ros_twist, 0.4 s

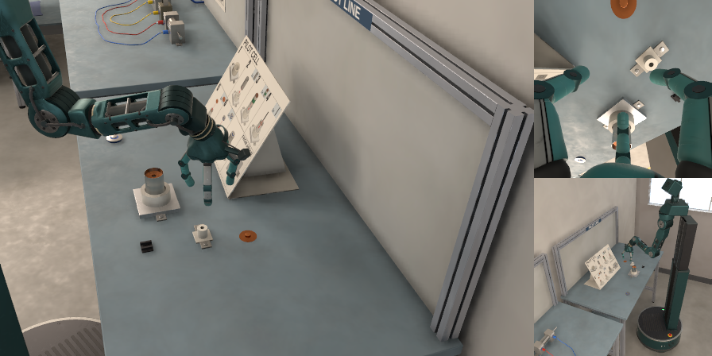R 364 -287 106, 0 1 -100, -98 18 0, 84, tips 0 -56 153, 41 24 152, -41 24 152. Base. Camera -298 -1124 887, 58 57 -58, 72 -69 4

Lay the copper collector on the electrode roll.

twist: {linear: {x: 0.055, y: -0.167, z: -0.083}, angular: {x: 0.00, y: 0.01, z: -0.59}}
gripper: {position: 0.049}
thumb: {thumb_x: 0.000, thumb_y: 0.034, thumb_z: -0.015}
index: {index_x: -0.034, index_y: -0.019, index_z: -0.033}
middle: {middle_x: 0.034, middle_y: -0.020, middle_z: -0.033}
cmd_vel: {linear: {x: 0.000, y: 0.000}, angular: {z: 0.000}}
